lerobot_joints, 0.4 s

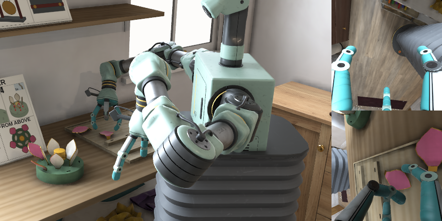R joints 62 78 -88 55 -73 100 -151, 370 -555 57, 7 64 -77, -8 -76 -64, 65, tips 0 28 103, 40 23 147, -40 23 147. L joints 102 63 -68 144 -107 130 -52, 272 266 290, 0 0 -100, 0 -100 0, 142, tips 0 82 147, 71 -41 147, -71 -41 147. Torso joints 372. Base. Camera 371 1390 862, -11 -93 -35, -99 10 6
{"right_j1.pos": 62.1, "right_j2.pos": 78.3, "right_j3.pos": -88.2, "right_j4.pos": 55.0, "right_j5.pos": -72.5, "right_j6.pos": 100.1, "right_j7.pos": -151.2, "right_grip.pos": 46, "right_thumb_x.pos": 0.0, "right_thumb_y.pos": 28.3, "right_thumb_z.pos": 102.7, "right_index_x.pos": 40.2, "right_index_y.pos": 23.1, "right_index_z.pos": 146.7, "right_middle_x.pos": -40.4, "right_middle_y.pos": 23.2, "right_middle_z.pos": 146.7, "left_j1.pos": 102.1, "left_j2.pos": 63.5, "left_j3.pos": -68.4, "left_j4.pos": 144.2, "left_j5.pos": -107.1, "left_j6.pos": 130.4, "left_j7.pos": -51.7, "left_grip.pos": 100, "left_thumb_x.pos": 0.0, "left_thumb_y.pos": 82.0, "left_thumb_z.pos": 146.6, "left_index_x.pos": 71.1, "left_index_y.pos": -41.0, "left_index_z.pos": 146.5, "left_middle_x.pos": -71.1, "left_middle_y.pos": -41.0, "left_middle_z.pos": 146.5, "t1.pos": 371.8, "forward.pos": 0.0, "left.pos": 0.0, "turn_left.pos": 0.0}

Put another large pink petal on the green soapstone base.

{"right_j1.pos": 66.5, "right_j2.pos": 75.9, "right_j3.pos": -90.1, "right_j4.pos": 54.6, "right_j5.pos": -83.3, "right_j6.pos": 106.3, "right_j7.pos": -159.3, "right_grip.pos": 46, "right_thumb_x.pos": 0.0, "right_thumb_y.pos": 28.3, "right_thumb_z.pos": 102.9, "right_index_x.pos": 39.8, "right_index_y.pos": 23.0, "right_index_z.pos": 146.4, "right_middle_x.pos": -40.3, "right_middle_y.pos": 23.2, "right_middle_z.pos": 146.8, "left_j1.pos": 102.1, "left_j2.pos": 63.5, "left_j3.pos": -68.4, "left_j4.pos": 144.2, "left_j5.pos": -107.1, "left_j6.pos": 130.4, "left_j7.pos": -51.8, "left_grip.pos": 100, "left_thumb_x.pos": 0.0, "left_thumb_y.pos": 82.0, "left_thumb_z.pos": 146.6, "left_index_x.pos": 71.1, "left_index_y.pos": -41.0, "left_index_z.pos": 146.5, "left_middle_x.pos": -71.1, "left_middle_y.pos": -41.0, "left_middle_z.pos": 146.5, "t1.pos": 371.8, "forward.pos": 0.0, "left.pos": 0.0, "turn_left.pos": 0.0}
